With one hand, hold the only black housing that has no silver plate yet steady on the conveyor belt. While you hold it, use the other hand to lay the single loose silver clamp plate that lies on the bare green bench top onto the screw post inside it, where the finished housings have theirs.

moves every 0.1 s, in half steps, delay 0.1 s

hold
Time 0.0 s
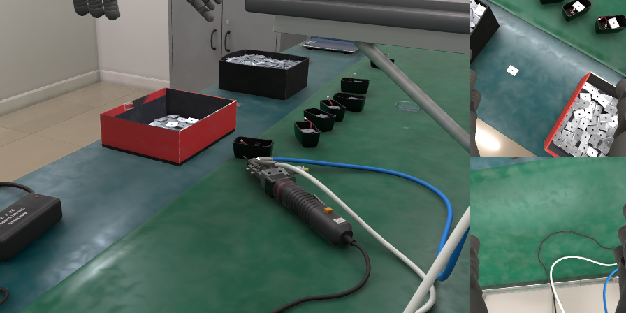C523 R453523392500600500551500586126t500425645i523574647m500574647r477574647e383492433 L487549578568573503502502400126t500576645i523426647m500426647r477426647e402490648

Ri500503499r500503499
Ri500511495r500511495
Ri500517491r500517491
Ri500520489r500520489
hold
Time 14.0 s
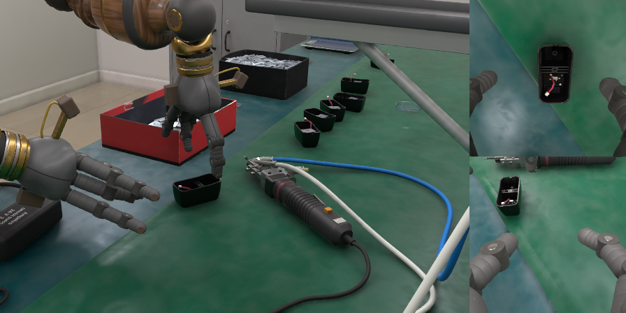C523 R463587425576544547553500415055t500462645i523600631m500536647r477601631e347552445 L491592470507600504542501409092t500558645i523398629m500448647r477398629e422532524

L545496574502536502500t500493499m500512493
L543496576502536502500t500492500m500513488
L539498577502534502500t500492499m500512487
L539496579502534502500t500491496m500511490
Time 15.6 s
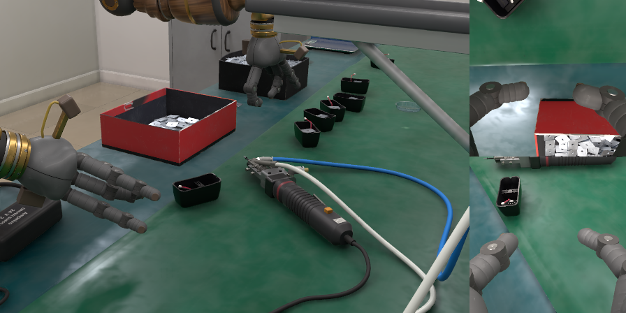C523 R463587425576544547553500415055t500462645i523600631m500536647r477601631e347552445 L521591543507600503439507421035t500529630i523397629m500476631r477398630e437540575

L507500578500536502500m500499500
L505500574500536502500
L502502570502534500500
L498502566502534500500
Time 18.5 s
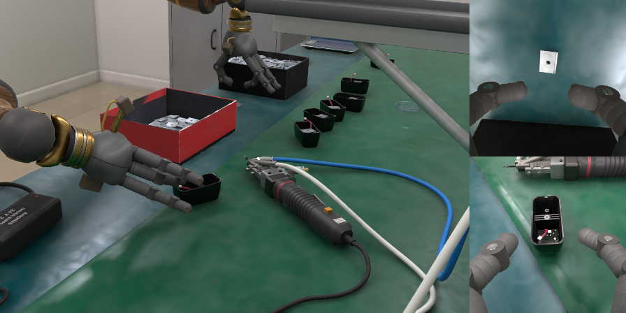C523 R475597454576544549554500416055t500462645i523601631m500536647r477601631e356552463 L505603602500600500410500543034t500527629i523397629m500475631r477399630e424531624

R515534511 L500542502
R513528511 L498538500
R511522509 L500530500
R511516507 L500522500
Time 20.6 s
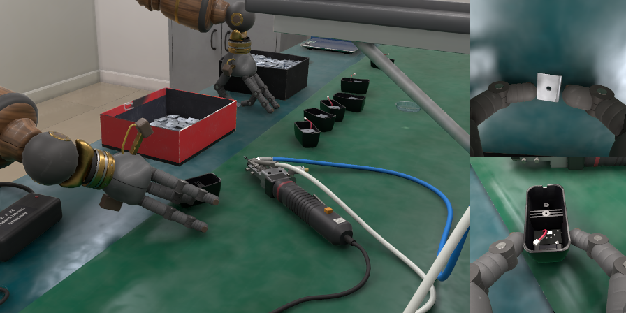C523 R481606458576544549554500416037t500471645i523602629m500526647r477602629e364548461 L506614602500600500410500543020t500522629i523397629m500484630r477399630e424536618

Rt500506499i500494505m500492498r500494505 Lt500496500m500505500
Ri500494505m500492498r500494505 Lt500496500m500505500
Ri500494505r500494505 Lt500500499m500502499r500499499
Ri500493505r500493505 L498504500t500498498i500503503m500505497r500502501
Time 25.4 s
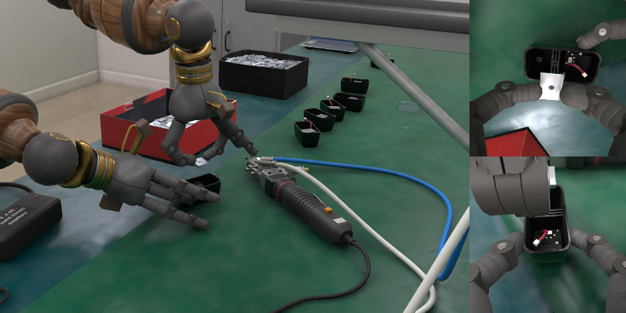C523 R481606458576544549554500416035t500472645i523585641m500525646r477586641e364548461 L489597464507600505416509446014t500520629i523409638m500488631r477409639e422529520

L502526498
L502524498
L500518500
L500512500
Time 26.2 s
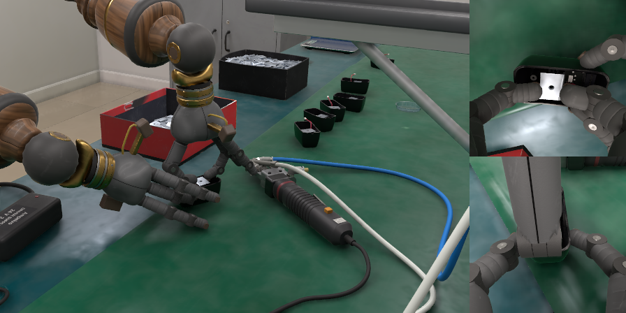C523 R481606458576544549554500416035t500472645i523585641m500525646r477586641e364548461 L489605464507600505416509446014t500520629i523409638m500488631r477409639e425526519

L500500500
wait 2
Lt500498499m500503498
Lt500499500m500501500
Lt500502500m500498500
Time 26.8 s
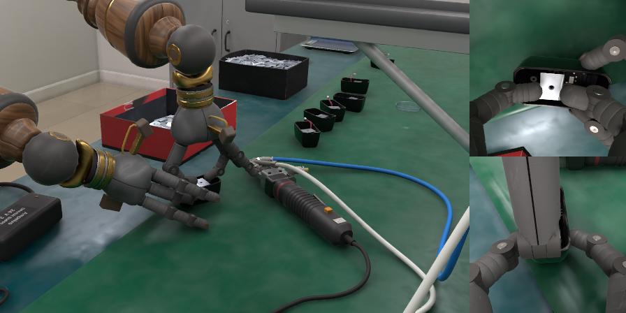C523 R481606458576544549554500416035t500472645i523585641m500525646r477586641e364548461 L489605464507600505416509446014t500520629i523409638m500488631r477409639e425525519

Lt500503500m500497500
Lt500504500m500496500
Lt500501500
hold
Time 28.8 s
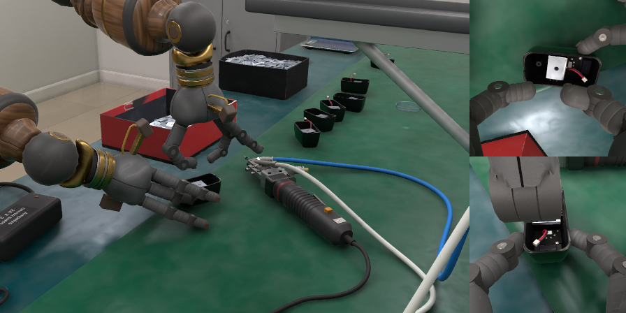C523 R481606458576544549554500416035t500472645i523585641m500525646r477586641e364548461 L489595464508600504416509446020t500520629i523400631m500482631r477398630e422529519

hold
Li500497497
L500500500
hold
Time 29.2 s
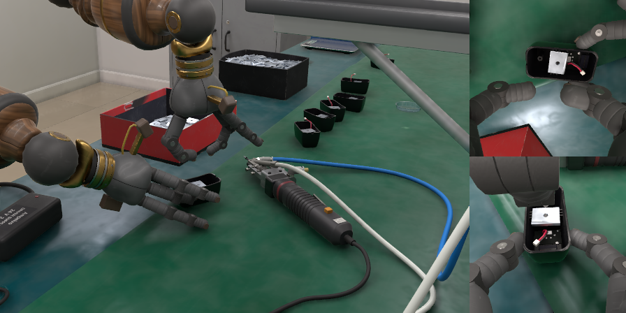C523 R481606458576544549554500416035t500472645i523585641m500525646r477586641e364548461 L489593464507600504416509446020t500520629i523400631m500482631r477398629e422529519

Lt500501502i500498498m500498501r500501500
Lt500513511i500504503m500486510r500508506
Lt500531518i500512509m500466517r500516512
Lt500546515i500519512m500456515r500523515
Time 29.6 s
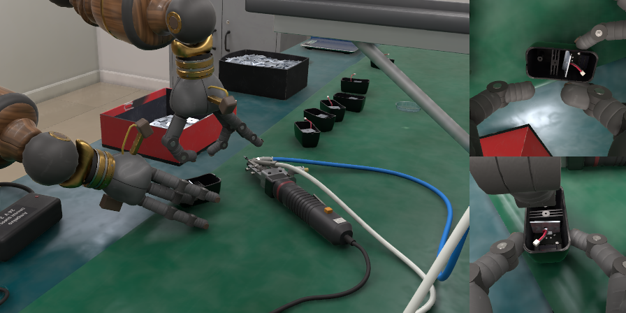C523 R481606458576544549554500416035t500472645i523585641m500525646r477586641e364548461 L489593464507600505416509446032t500525635i523403634m500475637r477402632e422528519

Lt500545507i500516509m500461507r500522512
Lt500528500i500509504
Lt500516497m500487498
Lt500507498m500492498
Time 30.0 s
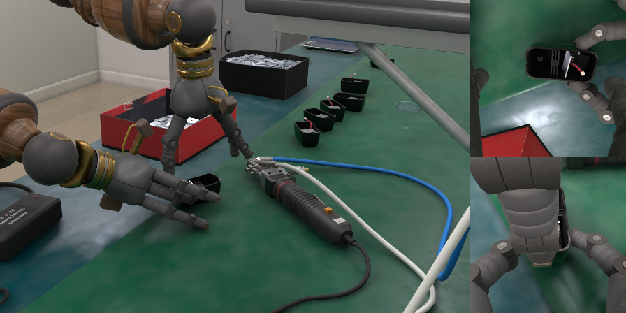C523 R481606458576544549554500416035t500472645i523585641m500525646r477586641e364548461 L489593464507600505416509446120t500570647i523425648m500432648r477425646e422528519

Li500496497
Lt500503499i500496497
L500500500t500492499i500508498m500508499r500509500
L504502502t500489500i500511498m500512500r500513500
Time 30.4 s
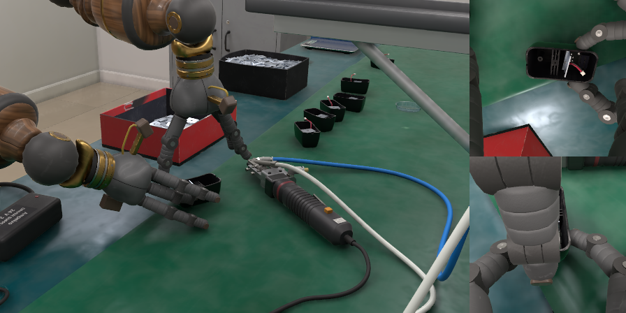C523 R481606458576544549554500416035t500472645i523585641m500525646r477586641e364548461 L489593464507600505416509446126t500575645i523427649m500426647r477426646e422528519

L508504503t500489500m500511500r500512500
L510506503t500491500i500505498m500511500r500511500
L512508505t500493500i500508499m500504500r500505500
L514508505t500494500i500503500m500504500r500505500
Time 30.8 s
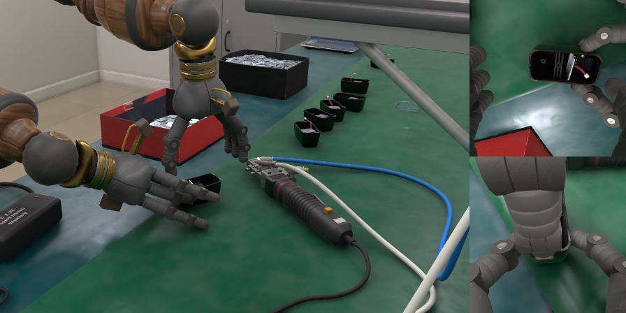C523 R481606458576544549554500416035t500472645i523585641m500525646r477586641e364548461 L491595464507600504416509446104t500562646i523439647m500441647r477441647e424527520

L514510505t500495500i500503500m500504500r500503500
L512508505t500500499i500503500
L510506503t500499499
L508506503t500499499m500501500
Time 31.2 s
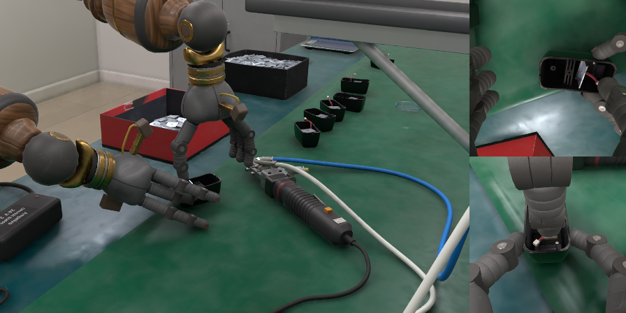C523 R481606458576544549554500416035t500472645i523585641m500525646r477586641e364548461 L494597465507600505416509446096t500558645i523444647m500445647r477445647e427524520

L506504503t500497500i500501500m500502500r500503500
L504502502t500498500m500500499r500501500
L504502502t500497500i500501500m500502500r500502500
Lt500499500m500499500r500499500
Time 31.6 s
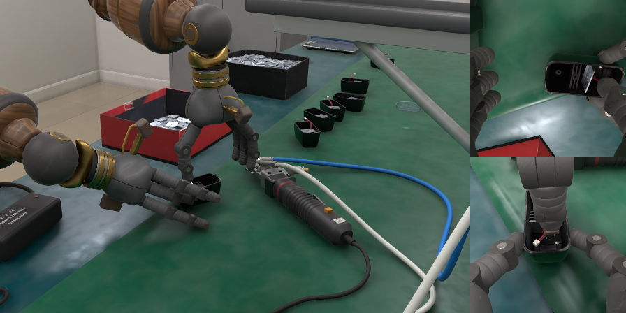C523 R481606458576544549554500416035t500472645i523585641m500525646r477586641e364548461 L495598466507600505416509446093t500556645i523445647m500446646r477446647e429523520

hold
Lt500501500
hold
L498502498
L496506498
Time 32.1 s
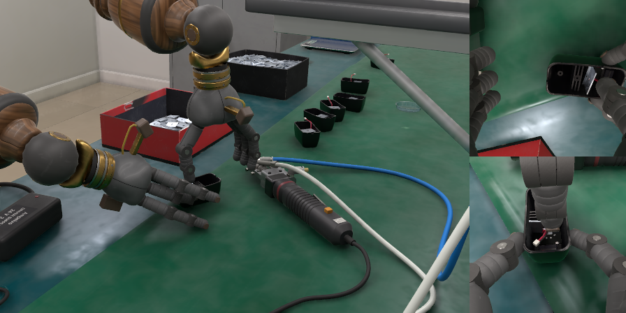C523 R481606458576544549554500416035t500472645i523585641m500525646r477586641e364548461 L495598466507600504416509446093t500556645i523446647m500445647r477446647e429523520

L496508500
L496510500
L496510500
L498506502
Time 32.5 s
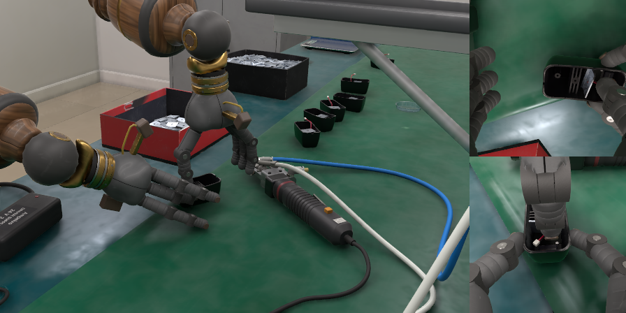C523 R481606458576544549554500416035t500472645i523585641m500525646r477586641e364548461 L495600466507600505416509446093t500556645i523446647m500445647r477446647e429523520

L500504504
L504500504
L505498506
L505500506
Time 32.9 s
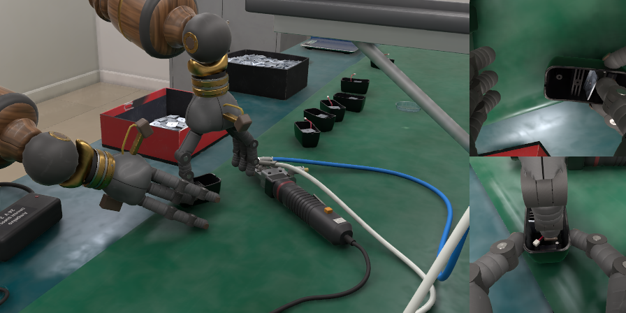C523 R481606458576544549554500416035t500472645i523585641m500525646r477586641e364548461 L495601466507600504416509446093t500556645i523446647m500445647r477446647e429523520

L503500506
L501498506
L501500508
L501500506
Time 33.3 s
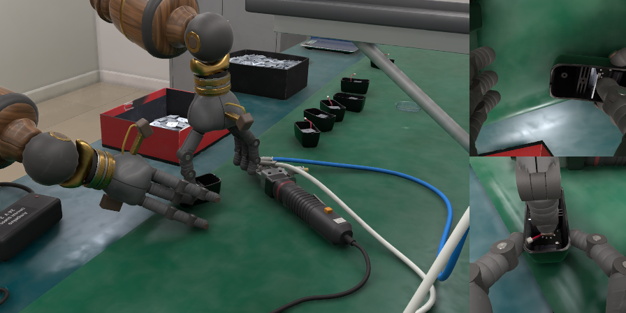C523 R481606458576544549554500416035t500472645i523585641m500525646r477586641e364548461 L496601468507600504416509446094t500557645i523446647m500445647r477446647e429524521

L502500504
Lt500499500
L500500502
Lt500498500
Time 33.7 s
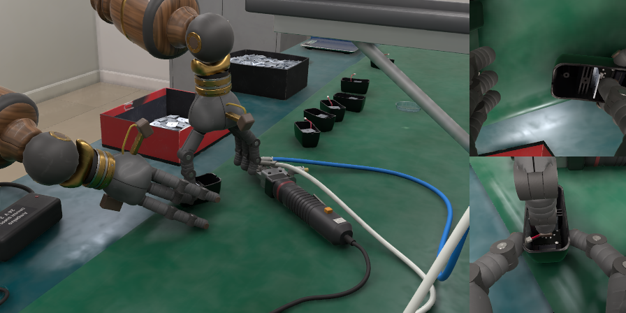C523 R481606458576544549554500416035t500472645i523585641m500525646r477586641e364548461 L496601468507600504416509446095t500558645i523446647m500445647r477446647e429524521

Lt500497500
hold
L504500498
L512502495
L512502495t500497501
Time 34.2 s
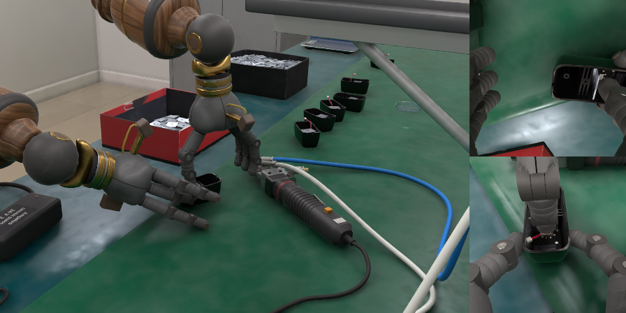C523 R481606458576544549554500416035t500472645i523585641m500525646r477586641e364548461 L497602468507600505416509446094t500557645i523446647m500445647r477446647e431521521

Lt500497501
hold
L500498500
Lt500500499
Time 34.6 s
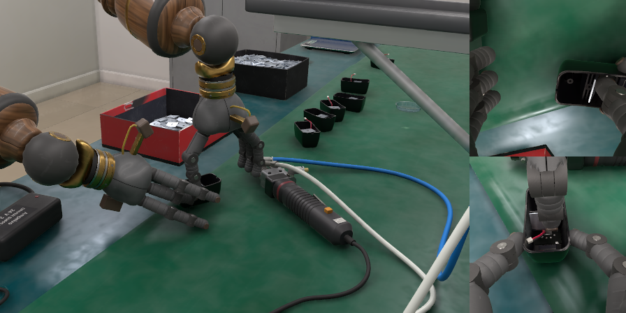C523 R481606458576544549554500416035t500472645i523585641m500525646r477586641e364548461 L498602467507600505416509446092t500555645i523446647m500445647r477446647e433519520

Lt500501500
hold
L500498500t500501500
L500496502
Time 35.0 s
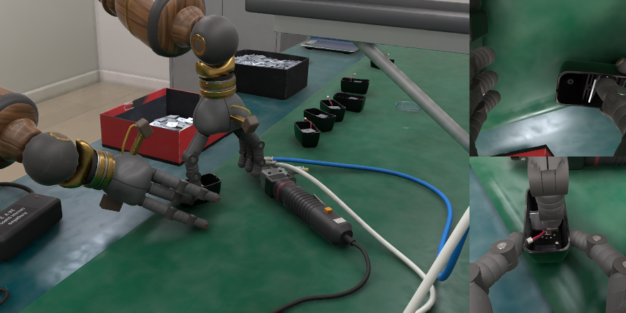C523 R481606458576544549554500416035t500472645i523585641m500525646r477586641e364548461 L498602467507600505416509446093t500556645i523446647m500445647r477446647e433519520

L502496502
L502498502
L502496502
hold
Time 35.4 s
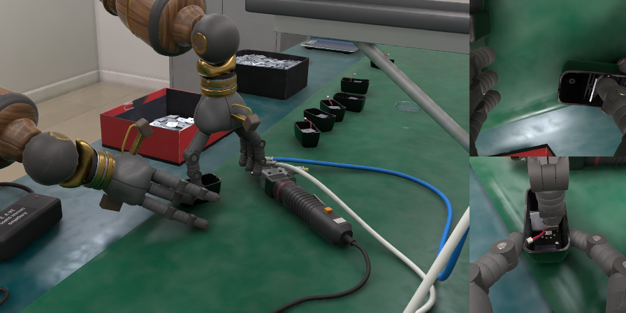C523 R481606458576544549554500416035t500472645i523585641m500525646r477586641e364548461 L498601468507600504416509446093t500556645i523446647m500445647r477446647e433519520

hold
L500498500
hold
hold
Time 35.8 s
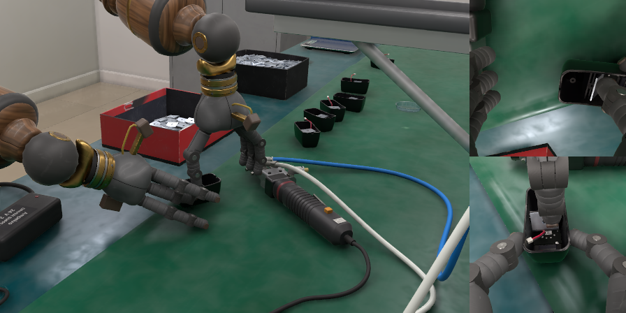C523 R481606458576544549554500416035t500472645i523585641m500525646r477586641e364548461 L498601468507600504416509446093t500556645i523446647m500445647r477446647e433519520

L496500500
L494500499
L492502497
L496502498
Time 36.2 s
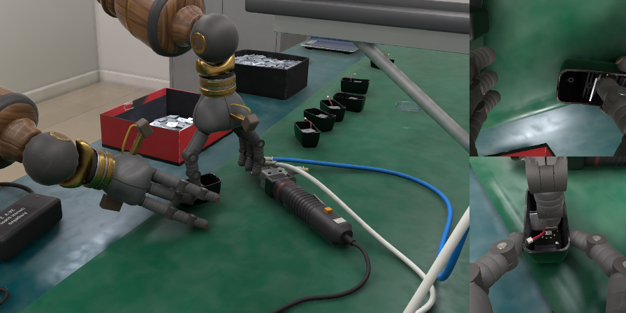C523 R481606458576544549554500416035t500472645i523585641m500525646r477586641e364548461 L498601467507600504416509446093t500556645i523446647m500445647r477446647e432520520

L498502500
hold
hold
hold
L502500502
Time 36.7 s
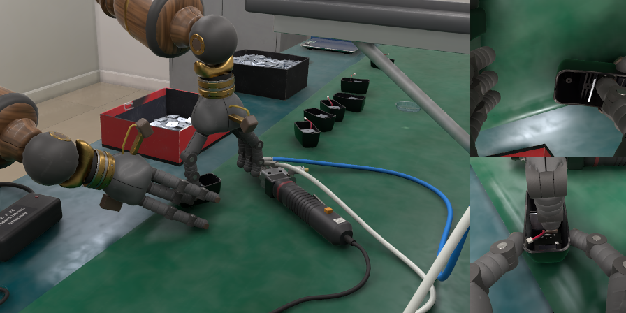C523 R481606458576544549554500416035t500472645i523585641m500525646r477586641e364548461 L497602467507600505416509446093t500556645i523446647m500445647r477446647e432520520

L504500504
L504498504
L502498504
L502498502
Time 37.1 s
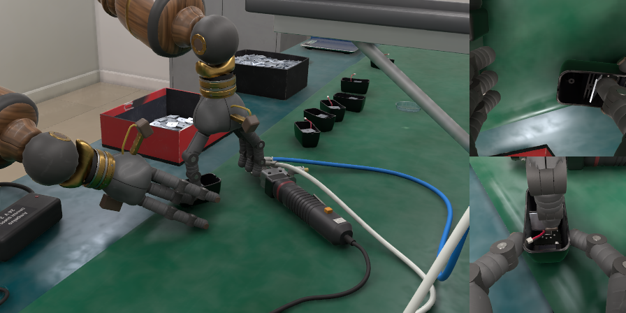C523 R481606458576544549554500416035t500472645i523585641m500525646r477586641e364548461 L498602468507600504416509446093t500556645i523446647m500445647r477446647e433520520

L502498502
L502496502
L502496502
hold
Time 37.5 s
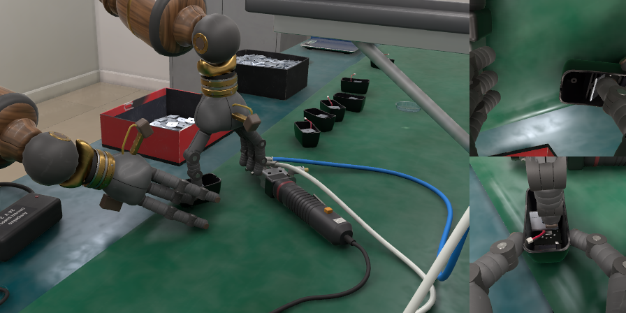C523 R481606458576544549554500416035t500472645i523585641m500525646r477586641e364548461 L499601468507600504416509446093t500556645i523446647m500445647r477446647e433520521

hold
hold
L498498500
L494496499
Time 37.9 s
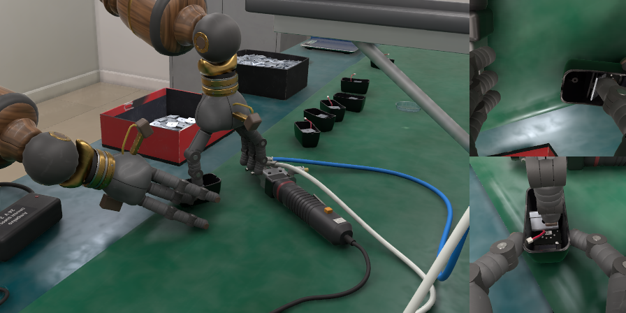C523 R481606458576544549554500416035t500472645i523585641m500525646r477586641e364548461 L499601468507600504416509446093t500556645i523446647m500445647r477446647e433520521

L490494499
L488494501
L484496503
L482496506
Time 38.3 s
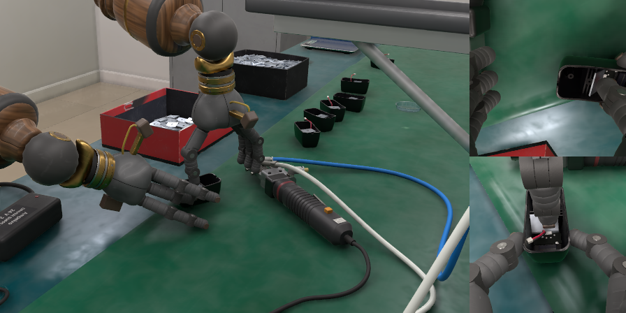C523 R481606458576544549554500416035t500472645i523585641m500525646r477586641e364548461 L497600468507600504416509446093t500556645i523446647m500445647r477446647e429525522

L484500505
L490502503
L496504500
L498506500
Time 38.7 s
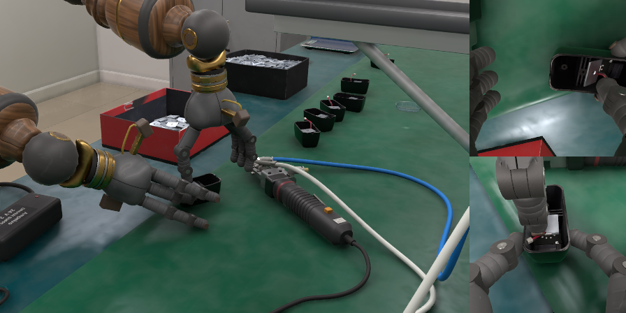C523 R481606458576544549554500416035t500472645i523585641m500525646r477586641e364548461 L494600469507600504416509446093t500556645i523446647m500445647r477446647e426528522

L498504498
L496504498
L496504496
L494504497
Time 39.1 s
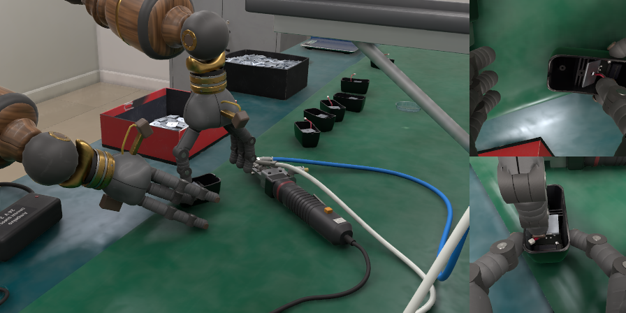C523 R481606458576544549554500416035t500472645i523585641m500525646r477586641e364548461 L494601468507600504416508446092t500555645i523446647m500445647r477446647e427527522

Lt500501500
Lt500502500
Lt500503500
hold
R500496502498498502500t500507498m500492498 L500498502
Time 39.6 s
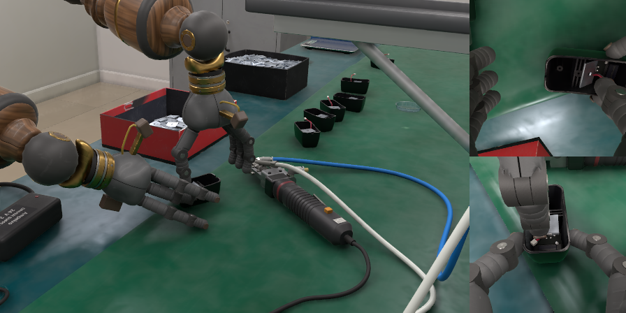C523 R481606458575544549554500416035t500472645i523585641m500525646r477586641e364548461 L493601468507600504416508446091t500554645i523446647m500445647r477446647e426527522

R504480500487486517500t500511497m500486496r500499501 L513464509t500504500
R510462497475474532500t500514496i500497501m500481494r500497502 L529426515
R512454495467468539500i500496502r500495503 L538406519t500501500
R510464495462464523500i500495502r500494503 L543412530t500499500
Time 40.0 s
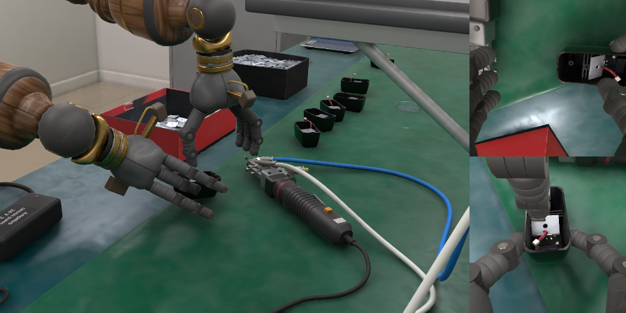C523 R482600457556565551568499426033t500473645i523583642m500525646r477584642e372542460 L499587471508600504416509446094t500558645i523446647m500445647r477446647e428527523

R511482493455456492500i500495502 L551430550
R511496491453448464500i500496502r500496502 L550452562
R512500495453446448500 L534472565
R512500495452450440500 L517486561
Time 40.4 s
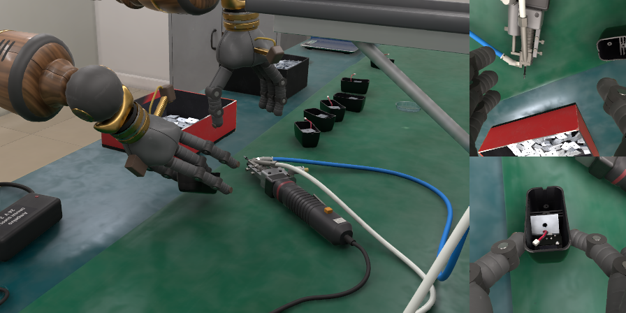C523 R485598456553571546584462462033t500473645i523579644m500525646r477579645e375540460 L509576483507600504416509446094t500557645i523446647m500445647r477446647e434527529

R510500497454454440500 L507498552
R510500499457458442500 L502502542
R508500499459462443500 L501504532
R506502501461468445500 L500504520
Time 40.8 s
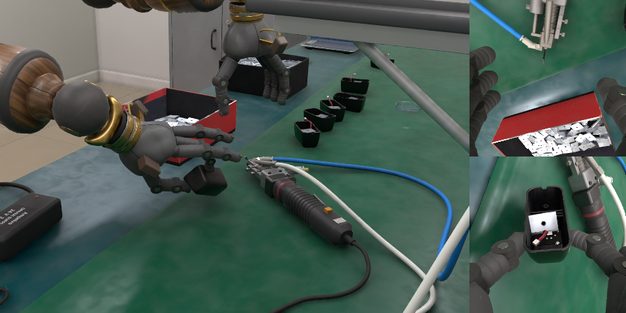C523 R487598456568559544563422506033t500473645i523578645m500525646r477578645e370544462 L510576493508600504416509446094t500557645i523446647m500445647r477446647e434531536

R507502505463472447500 L499504512
R505502508461474449500 L499500508
R503500510457476450500
R503500510458476452500
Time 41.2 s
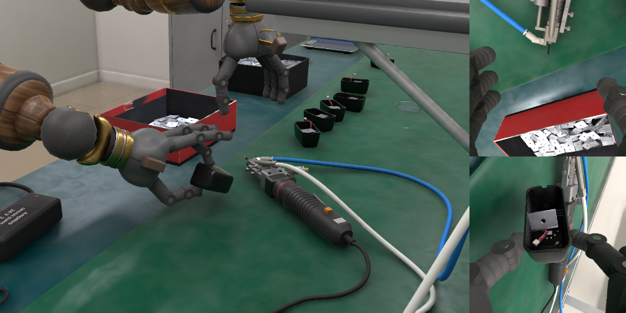C523 R489598457579543544525412541033t500473645i523578645m500525646r477578645e367546463 L509577495507600504416509446094t500557645i523446647m500445647r477446647e433533537

R505502512456478454500
R505502514454480454500
R503500516454478456500
R501500514454476460500
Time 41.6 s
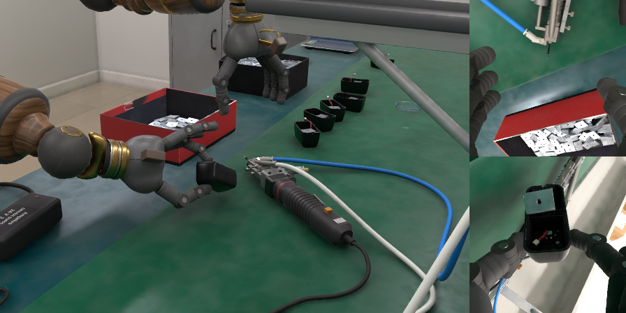C523 R490598460584529545488429569033t500473645i523578645m500525646r477578645e368545462 L509577495507600504416509446094t500557645i523446647m500445647r477446647e433533537

R501498508465482471500
hold
hold
hold
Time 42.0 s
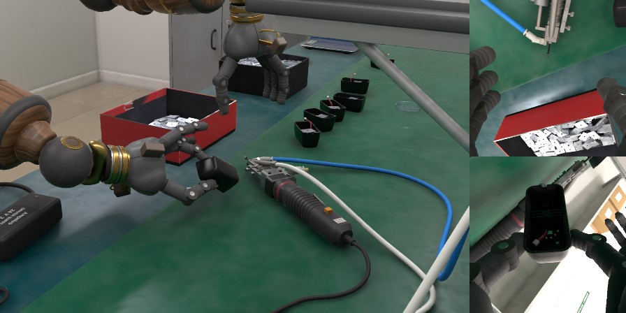C523 R490598461584526548474443578033t500473645i523578645m500525646r477578645e369544460 L509577494507600504416509446094t500557645i523446647m500445647r477446647e433533537

hold
R500500500 Li500499500r500499500
Lt500503501i500491499m500497501r500492500
Lt500510501i500479497m500490501r500477497
Lt500513501i500467492m500484500r500465491
Lt500516499i500460483m500484499r500466488
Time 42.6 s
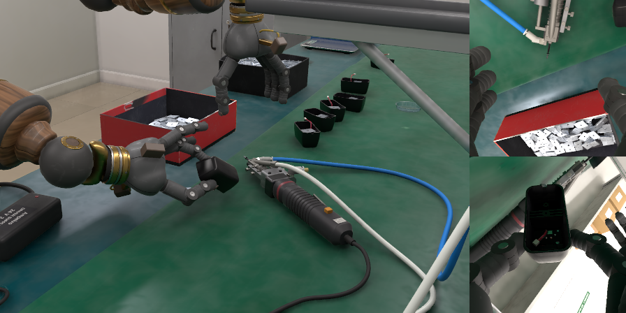C523 R490598461584526548474443578033t500473645i523578645m500525646r477578645e370544460 L509577494507600504416509446105t500562646i523433646m500439648r477432646e433533537

Li500471485r500476488
Lt500507499i500483489r500487491
Lr500491493
hold
